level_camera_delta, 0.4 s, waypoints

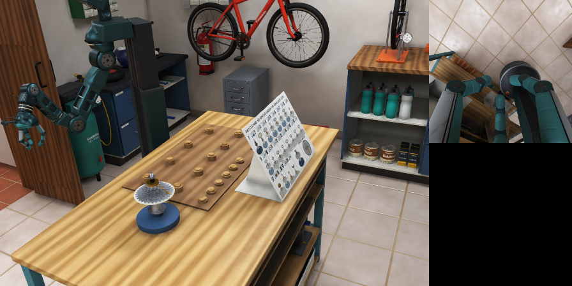R -879 759 1625, 0 100 0, 30 0 95, 39, tips 0 -28 152, 24 14 153, -24 14 153. Base. Camera 849, -3 45 89, 100 7 0

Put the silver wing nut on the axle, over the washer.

R500501498500500500501t500499501i500501500m500500500 B502500539
